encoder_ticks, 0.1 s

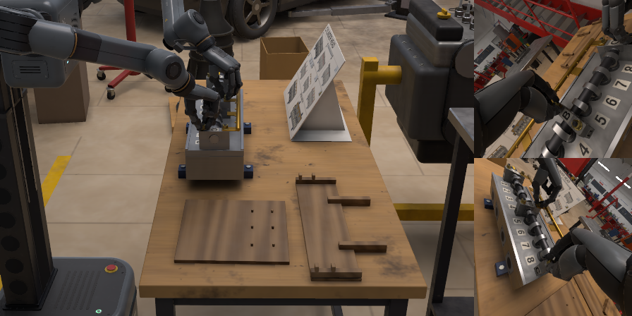R joints 93 104 -106 129 96 -28 -1, 519 -271 184, 5 4 -100, 76 65 6, 3, tips 17 37 123, 25 58 124, 6 56 124, -13 41 58. L joints 99 46 -102 112 49 -49 85, 576 -61 189, 7 -3 -100, -91 42 -8, 4, tips 17 -37 123, 24 -57 125, 6 -57 124, -13 -41 58. Torso joints 671. Base. Camera 618 -1826 865, 0 89 -45, 100 1 0
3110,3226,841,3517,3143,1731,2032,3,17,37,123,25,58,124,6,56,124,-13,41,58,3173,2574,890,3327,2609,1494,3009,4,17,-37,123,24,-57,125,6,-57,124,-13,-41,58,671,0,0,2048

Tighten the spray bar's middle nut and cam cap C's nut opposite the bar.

3083,3239,829,3561,2882,1737,2344,0,20,52,118,24,51,121,6,50,121,-13,41,58,3173,2597,885,3318,2653,1590,2873,0,17,-48,119,23,-50,122,6,-51,121,-13,-42,56,671,0,0,2048
